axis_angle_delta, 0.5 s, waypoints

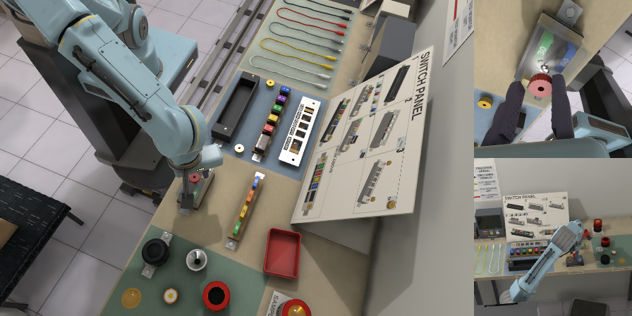R 433 -345 73, 1 -1 -100, -75 -66 0, 33. Camera 619 -590 715, -14 46 -88, 93 37 4

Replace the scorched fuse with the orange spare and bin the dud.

position: -0.6 0.3 0.0; rotation: 0.00 0.00 -1.00 26.2
